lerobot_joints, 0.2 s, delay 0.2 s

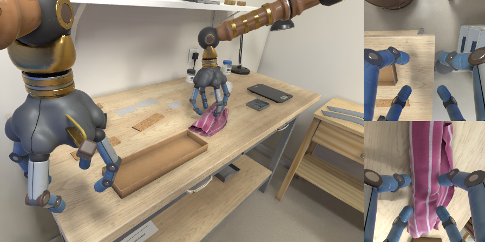R joints 42 71 -116 80 79 -73 -112, 642 -277 951, -19 -7 -98, -90 41 15, 74, tips 0 -47 179, 47 0 179, 0 47 179, -47 0 179. L joints 79 65 -114 123 56 -85 5, 485 333 1048, 0 0 -100, -70 72 0, 80, tips 0 50 179, 49 0 179, 0 -50 179, -50 0 179. Torso joints 617. Base. Camera 161 407 1367, 59 -63 -51, -68 -72 10
{"right_j1.pos": 42.3, "right_j2.pos": 70.7, "right_j3.pos": -115.7, "right_j4.pos": 80.2, "right_j5.pos": 78.8, "right_j6.pos": -73.0, "right_j7.pos": -111.8, "right_grip.pos": 38, "right_thumb_x.pos": 0.0, "right_thumb_y.pos": -46.7, "right_thumb_z.pos": 178.8, "right_index_x.pos": 46.8, "right_index_y.pos": -0.3, "right_index_z.pos": 179.1, "right_middle_x.pos": -0.3, "right_middle_y.pos": 46.9, "right_middle_z.pos": 178.7, "right_ring_x.pos": -46.6, "right_ring_y.pos": 0.3, "right_ring_z.pos": 178.7, "left_j1.pos": 79.4, "left_j2.pos": 65.0, "left_j3.pos": -114.1, "left_j4.pos": 122.8, "left_j5.pos": 56.0, "left_j6.pos": -85.0, "left_j7.pos": 4.6, "left_grip.pos": 41, "left_thumb_x.pos": 0.0, "left_thumb_y.pos": 49.5, "left_thumb_z.pos": 178.7, "left_index_x.pos": 49.4, "left_index_y.pos": 0.0, "left_index_z.pos": 179.0, "left_middle_x.pos": 0.3, "left_middle_y.pos": -50.1, "left_middle_z.pos": 179.1, "left_ring_x.pos": -49.9, "left_ring_y.pos": 0.2, "left_ring_z.pos": 179.1, "t1.pos": 617.3, "forward.pos": 0.0, "left.pos": 0.0, "turn_left.pos": 0.0}

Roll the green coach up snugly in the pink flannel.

{"right_j1.pos": 41.1, "right_j2.pos": 69.3, "right_j3.pos": -116.7, "right_j4.pos": 77.2, "right_j5.pos": 78.4, "right_j6.pos": -71.2, "right_j7.pos": -112.8, "right_grip.pos": 34, "right_thumb_x.pos": 0.0, "right_thumb_y.pos": -41.7, "right_thumb_z.pos": 178.8, "right_index_x.pos": 40.8, "right_index_y.pos": -0.2, "right_index_z.pos": 179.1, "right_middle_x.pos": -0.3, "right_middle_y.pos": 41.9, "right_middle_z.pos": 178.7, "right_ring_x.pos": -41.6, "right_ring_y.pos": 0.3, "right_ring_z.pos": 178.7, "left_j1.pos": 79.4, "left_j2.pos": 64.9, "left_j3.pos": -114.3, "left_j4.pos": 122.6, "left_j5.pos": 55.9, "left_j6.pos": -84.9, "left_j7.pos": 4.5, "left_grip.pos": 41, "left_thumb_x.pos": 0.0, "left_thumb_y.pos": 49.6, "left_thumb_z.pos": 178.6, "left_index_x.pos": 49.3, "left_index_y.pos": 0.0, "left_index_z.pos": 179.0, "left_middle_x.pos": 0.3, "left_middle_y.pos": -50.2, "left_middle_z.pos": 179.0, "left_ring_x.pos": -50.2, "left_ring_y.pos": 0.2, "left_ring_z.pos": 179.0, "t1.pos": 618.7, "forward.pos": 0.0, "left.pos": 0.0, "turn_left.pos": 0.0}
